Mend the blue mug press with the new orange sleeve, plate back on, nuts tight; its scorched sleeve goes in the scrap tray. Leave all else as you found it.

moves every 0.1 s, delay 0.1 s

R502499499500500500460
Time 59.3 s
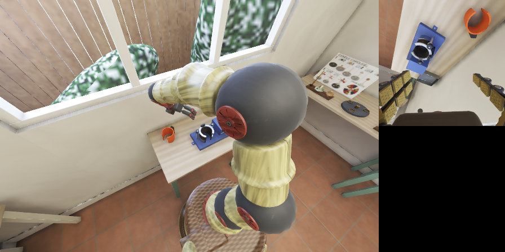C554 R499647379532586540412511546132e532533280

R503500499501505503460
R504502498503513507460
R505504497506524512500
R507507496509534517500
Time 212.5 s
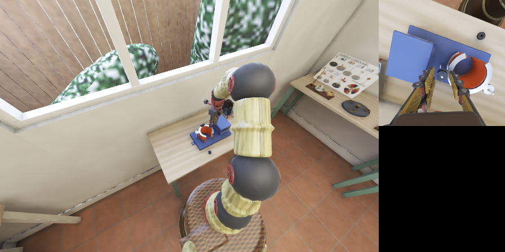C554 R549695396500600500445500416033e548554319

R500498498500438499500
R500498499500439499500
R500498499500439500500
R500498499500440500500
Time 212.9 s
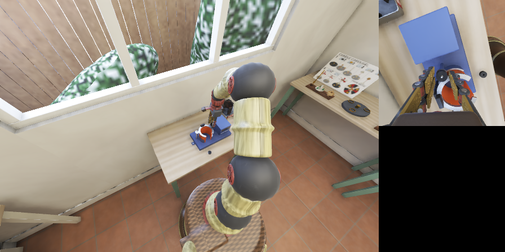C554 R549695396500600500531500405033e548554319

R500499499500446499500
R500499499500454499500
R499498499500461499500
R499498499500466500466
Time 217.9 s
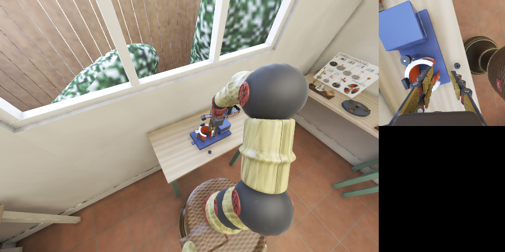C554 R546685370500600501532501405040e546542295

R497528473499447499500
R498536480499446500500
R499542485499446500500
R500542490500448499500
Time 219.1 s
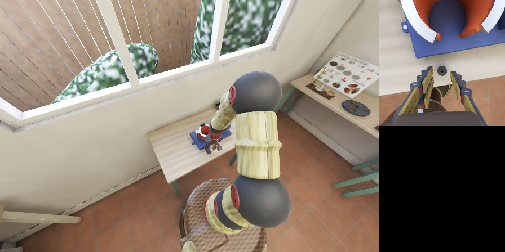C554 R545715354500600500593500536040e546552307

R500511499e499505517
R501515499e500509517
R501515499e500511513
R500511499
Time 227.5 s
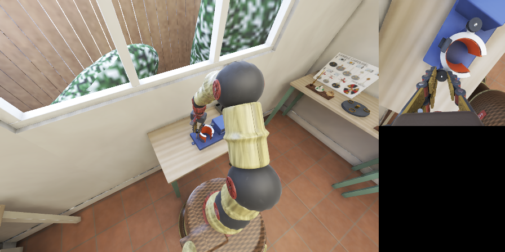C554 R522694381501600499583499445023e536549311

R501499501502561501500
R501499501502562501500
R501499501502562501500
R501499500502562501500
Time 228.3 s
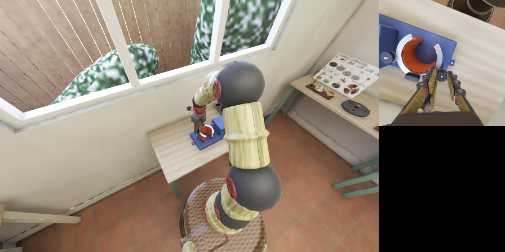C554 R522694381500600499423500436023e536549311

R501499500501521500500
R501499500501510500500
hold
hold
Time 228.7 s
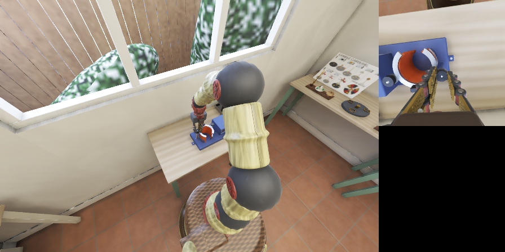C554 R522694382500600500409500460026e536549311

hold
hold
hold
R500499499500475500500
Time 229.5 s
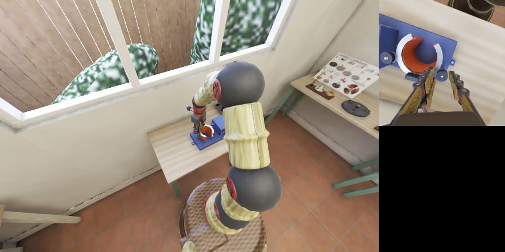C554 R522695381500600500455501411033e536549310

R500498499500438500500
R501499499500438500500
R501499499500439499500
R501498499500439499500
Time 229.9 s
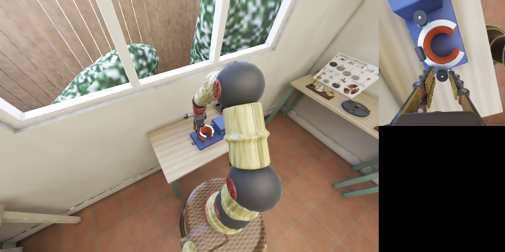C554 R522694381500600500531500405033e536549310

R500498499500438499500
R501498499500438499500
R501499499500439499500
R501499499500439499500
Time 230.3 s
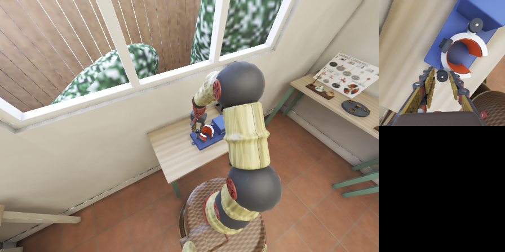C554 R522694381500600500594500465033e536549310

R500499499500438499500
R500498499499438499500
R500498499499439500500
R501498499500439500500
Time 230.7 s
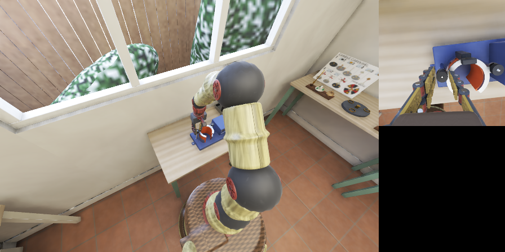C554 R521694381501600500586499551033e536549310

R501499499500439500500
R501499499500438499500
R500499499500438499500
R500498499500438499500
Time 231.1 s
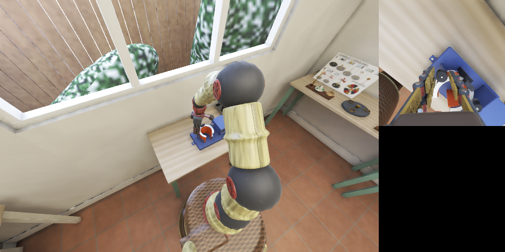C554 R522694381500600500514500599033e536549311

R500498499500439500500
R501498499500439500500
R501499499500439500500
R501499499500443500500
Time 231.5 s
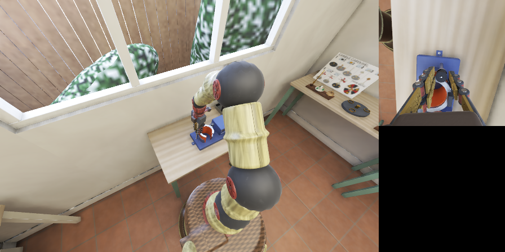C554 R521694381500600500431500573033e536549310

R500499499501450500485
R500498499501465500500
R500498498500479500500
R501498499500490500500
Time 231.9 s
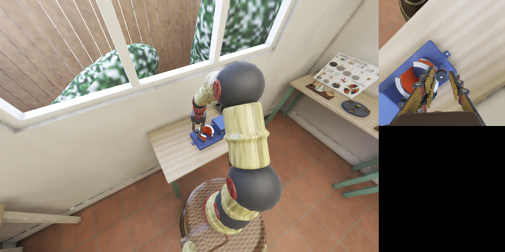C554 R521695381500600500401500510033e536549310

hold
hold
hold
hold
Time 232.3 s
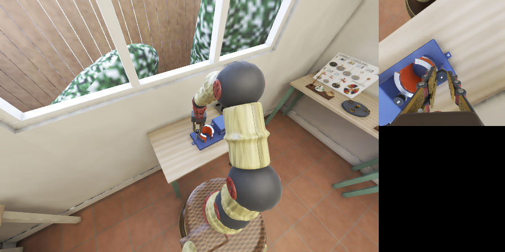C554 R521694381500600500400500501024e536549310

R500498500500525500500
R500498500500550500500
R500498500500561500500
R501498499500562501500
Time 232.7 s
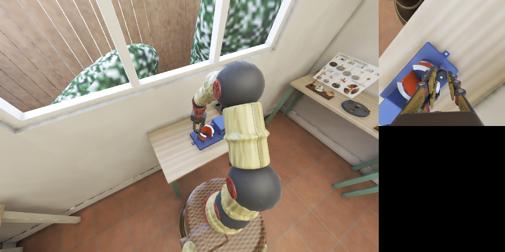C554 R521694381500600500407500536023e536549310

R501498499501562501500
R501498499500561501500
R501498499500561501500
R501498499500562501500
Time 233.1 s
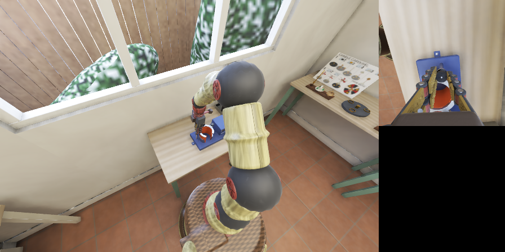C554 R522694381500600500469500595023e536549310

R500498498500562501500
R500498498501561501500
R500498498500561501500
R500498498500562501500
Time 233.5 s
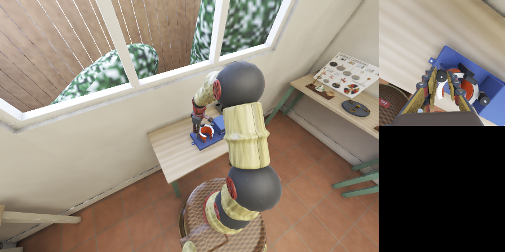C554 R521695381500600500564500577023e536549310

R500498498500562500500
R500498498500562501500
R499498498500562501500
R499498498500561501500
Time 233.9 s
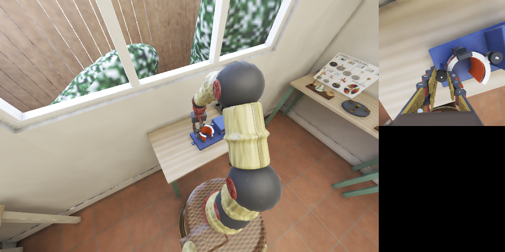C554 R522695381501600500600499508023e536549310

R499498499500561501500
R499498499500562501500
R499498499501562501500
R499498499501561501500
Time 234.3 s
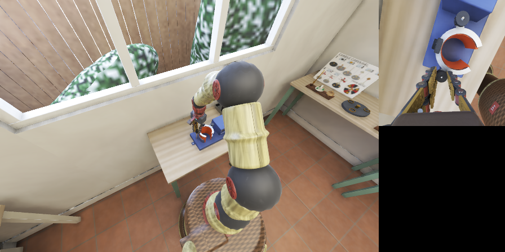C554 R522695381501600499560499420023e536549310

R499498499501561502500
R499498500501562502500
R499498500501562501500
R499498500501561500500
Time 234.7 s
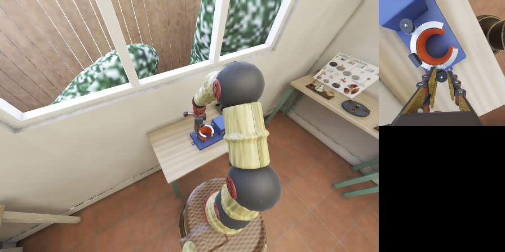C554 R522695381500600499486499401023e536549311

R499498500501557501500
R500498500501550501510
R500498500501535500500
R500498500501521500500
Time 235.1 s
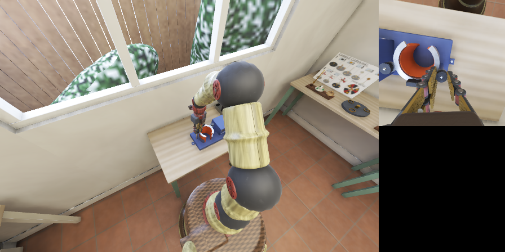C554 R522695381500600499415500448023e536549311

R500498500501510500500
hold
hold
hold
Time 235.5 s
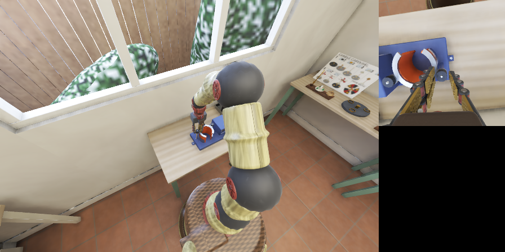C554 R521695381501600500409501460033e536549310

hold
hold
R501498499500475500500
R501498499500450500500
R501498499500439500500
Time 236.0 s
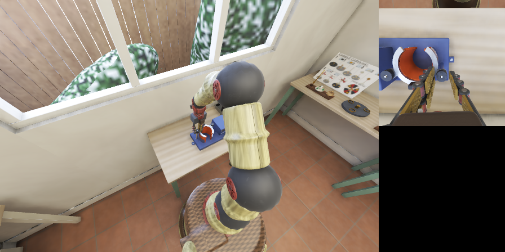C554 R522694381500600500421500439033e536549310

R500499499500439499500
R500499499500439499500
R500499499500439499500
R501498499500438500500
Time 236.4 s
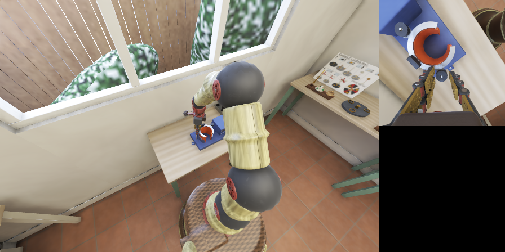C554 R521695381501600500509500400033e536549310

R501498499500438500500
R501498500500439499500
R501498500500439499500
R500499499500438499500
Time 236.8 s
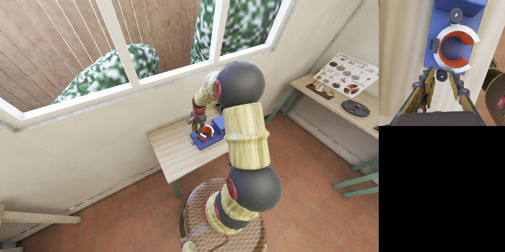C554 R521694381500600500583500445033e536549310

R500499499500438499500
R501499499500439499500
R501498499500439500500
R501498499500438500500
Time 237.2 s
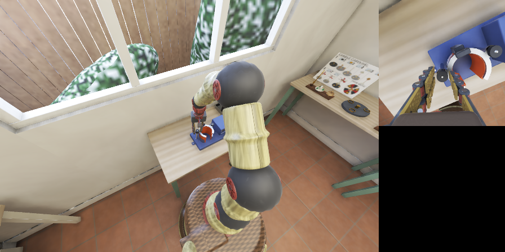C554 R522695381500600500595500530033e536549310

R501498499500438499500
R500499499500439499500
R500499499500439499500
R500498500500438499500
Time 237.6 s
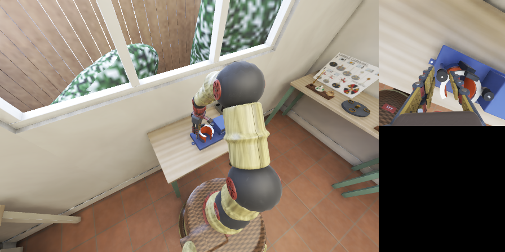C554 R521695381500600500536500593033e536549310

R501498499500438499500
R501498499500439499500
R501499499500439500500
R500499499500438500500
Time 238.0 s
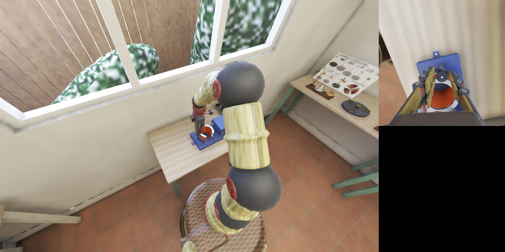C554 R522694381500600500449500586033e536549310

R501499499500439499500
R501498499500444499500
R500498499500451500485
R500498499500464500500
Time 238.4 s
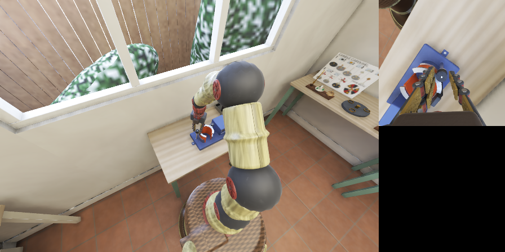C554 R521694381500600500402500522033e536549310

R501499499500478500500
R501499499500490500500
hold
hold
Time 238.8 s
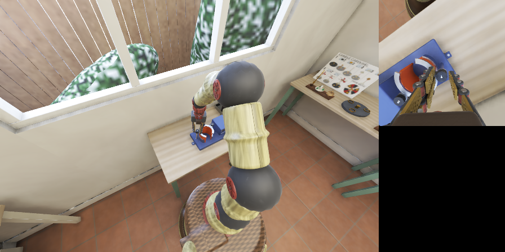C554 R522695381500600500400500501030e536549310

R500498499
hold
hold
R500498499500525500500
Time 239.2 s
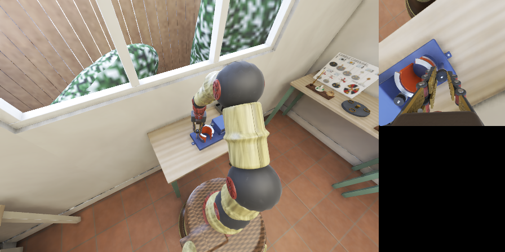C554 R521695381500600500400500502023e536549310

R500498499500550501500
R500498499501561501500
R500498499501561501500
R500498499500562501500
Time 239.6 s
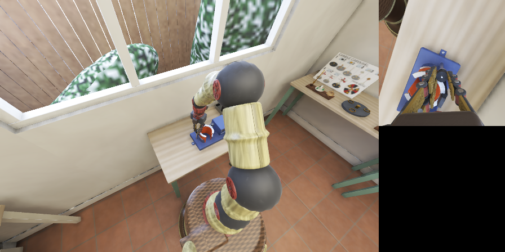C554 R522695381501600500431500572023e536549310

R500498499500562501500
R500498499500562501500
R500498499500561501500
R500498499501561501500
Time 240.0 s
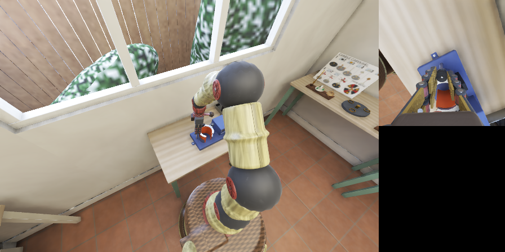C554 R522695381501600500503500600023e536549310

R500498499501562501500
R500498499500562501500
R500498499500561501500
R500498499500561501500
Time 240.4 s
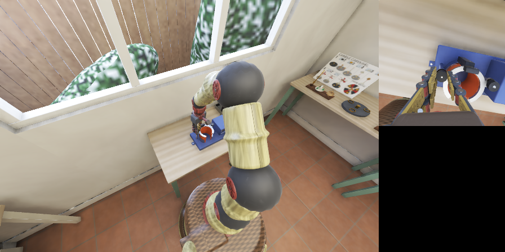C554 R522695381501600500580499560023e536549310

R500498499501562501500
R500498499501562502500
R500498499501562502500
R500498499500562502500
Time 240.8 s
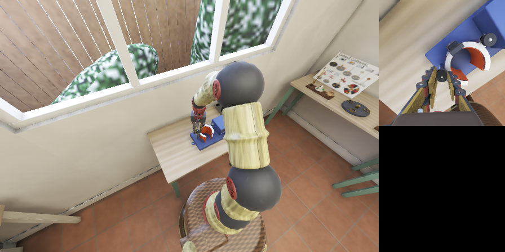C554 R522695381501600500593499464023e536549310

R500498499500561501500
R500498499501561501500
R499498499501562501500
R499498499501562501500
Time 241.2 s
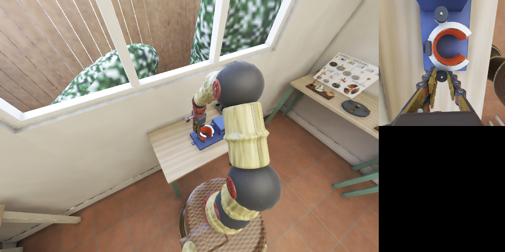C554 R522695381501600500541499409023e536549310

R499498499501562501500
R499498499501561501500
R499498499501561501500
R500498499501557501500
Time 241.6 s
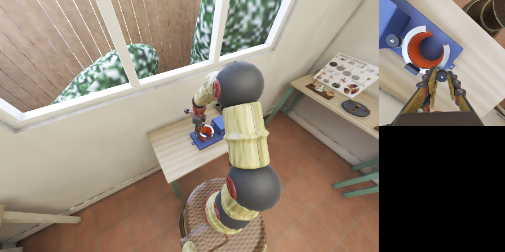C554 R521695381500600500455500411023e536549311

R500498499501550501510
R500498500500535501500
R500498500500521500500
R500498500500510500500
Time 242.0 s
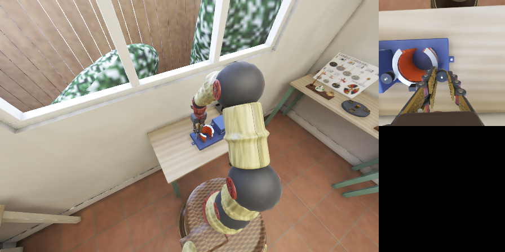C554 R522695381500600500411500455025e536549311

R500499498
hold
hold
hold
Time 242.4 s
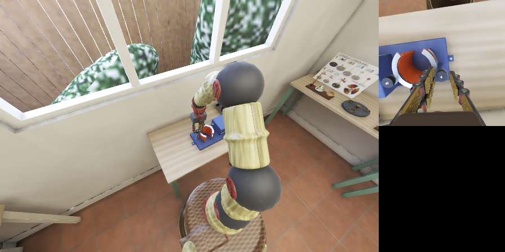C554 R521695381500600500409500460033e536549310

hold
R501499499500475500500
R501499499500450500500
R500498499500439500500
R500498499500439500500
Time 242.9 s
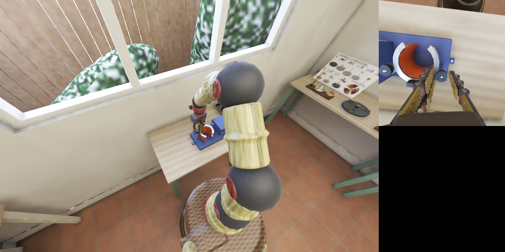C554 R522695381500600500436500423033e536549310

R500498499501439499500
R501499499501438499500
R501498499500438499500
R501498500499439500500
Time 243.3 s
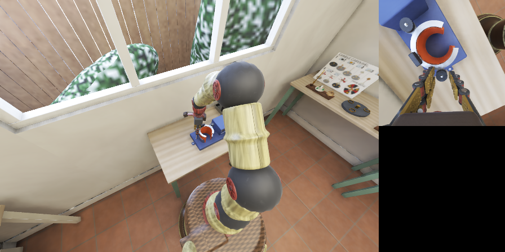C554 R521695381500600501509501400033e536549310

R501499500500439500500
R501499499500438499500
R501498499500438499500
R500498499500439499500
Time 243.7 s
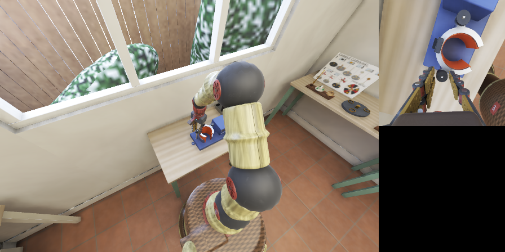C554 R522695381500600500583500445033e536549310

R500499499500439500500
R500499499500438500500
R501498500500438499500
R501498499500439499500
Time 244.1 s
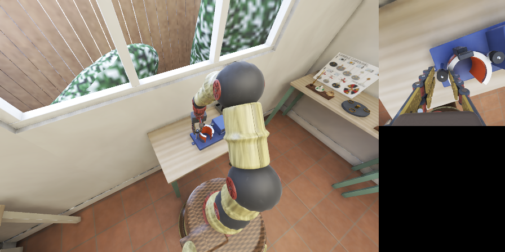C554 R521695381500600500595500531033e536549310

R500498499500439499500
R501499499500439500500
R501499499500438500500
R501499499500438499500
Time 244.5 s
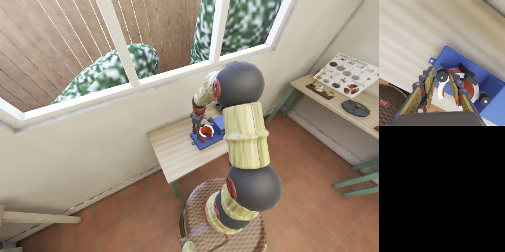C554 R521695381500600500536500593033e536549310

R500498499500439499500
R500498499500439500500
R501498499500438500500
R501499499501439500500
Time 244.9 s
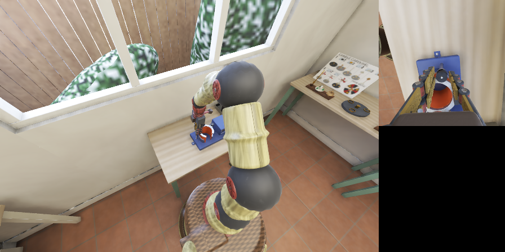C554 R521695381500600500449500586033e536549311

R500499499501444499500
R500498499500450499485
R500498500500464500500
R501499500500479500500
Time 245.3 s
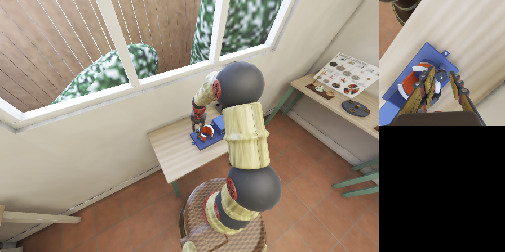C554 R521695381500600500402500521033e536549310

R501499499500491500500
R501498499500497500500
hold
hold
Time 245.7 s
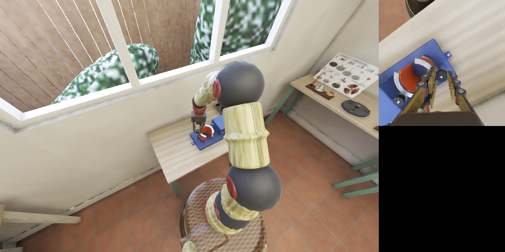C554 R521695381500600500400500502024e536549310

hold
hold
R500498499500525500500
R500498499500550501500
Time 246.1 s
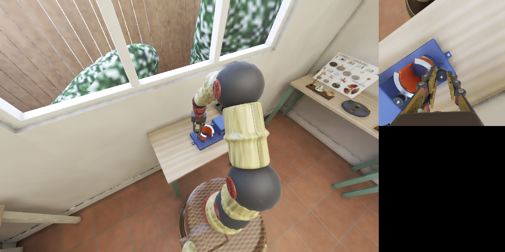C554 R522695381500600500400500505023e536549310

R500498499500561501500
R500498499500561501500
R500498498500561501500
R500498498500562501500
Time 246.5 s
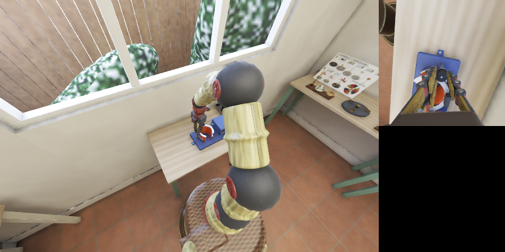C554 R522695381501600500449500586023e536549310

R500498498500562501500
R500498498501562501500
R499498499501561501500
R499498499500561501500
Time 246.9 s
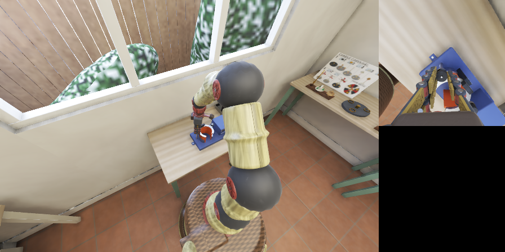C554 R522695381501600500525500597023e536549310

R499498499500562502500
R499498499501562502500
R499498499501562501500
R499498499500561501500
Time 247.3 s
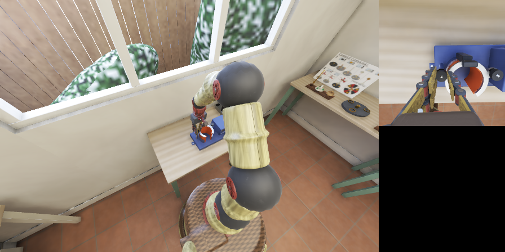C554 R522695381500600500591500541023e536549310

R499498499500561501500
R499498500500562501500
R499498500501562501500
R499497500501562501500
